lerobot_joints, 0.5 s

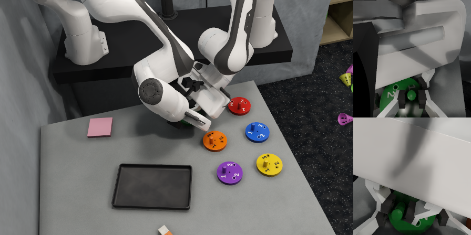R joints 20 38 15 105 27 50 -126, 530 37 17, -38 34 -86, 66 75 0, 75. L joints 15 23 17 134 138 34 13, 505 39 32, 41 -73 -54, -88 -48 0, 19. Camera 1338 16 956, -65 -1 -76, 6 100 -7
{"right_j1.pos": 20.2, "right_j2.pos": 38.4, "right_j3.pos": 14.9, "right_j4.pos": 104.7, "right_j5.pos": 26.8, "right_j6.pos": 50.1, "right_j7.pos": -125.8, "right_grip.pos": 94, "left_j1.pos": 14.7, "left_j2.pos": 23.1, "left_j3.pos": 16.5, "left_j4.pos": 133.8, "left_j5.pos": 138.5, "left_j6.pos": 33.9, "left_j7.pos": 12.7, "left_grip.pos": 24}

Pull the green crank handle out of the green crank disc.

{"right_j1.pos": 20.1, "right_j2.pos": 39.0, "right_j3.pos": 14.9, "right_j4.pos": 104.5, "right_j5.pos": 26.7, "right_j6.pos": 49.8, "right_j7.pos": -126.0, "right_grip.pos": 80, "left_j1.pos": 14.6, "left_j2.pos": 22.6, "left_j3.pos": 16.6, "left_j4.pos": 134.0, "left_j5.pos": 138.3, "left_j6.pos": 33.8, "left_j7.pos": 13.0, "left_grip.pos": 0}
